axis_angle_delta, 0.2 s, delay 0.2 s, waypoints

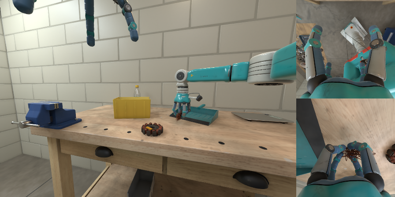R 516 -480 43, 0 1 -100, 56 83 1, 12, tips 0 -9 122, 15 0 122, 0 17 121, -17 0 121. L 350 -59 304, 0 0 -100, 0 -100 0, 126, tips 0 73 123, 73 0 123, 0 -73 123, -73 0 123. Camera 156 -48 202, 85 -51 -12, -52 -86 0

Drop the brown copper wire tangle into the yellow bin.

right position: 0.8 0.5 8.7; rotation: 0.17 -0.81 -0.56 7.7; gripper: 0.9; thumb: 0.0 0.1 0.0; index: -0.1 0.0 0.0; middle: 0.0 -0.2 -0.1; ring: 0.2 0.0 -0.1
left position: 0.0 0.0 0.0
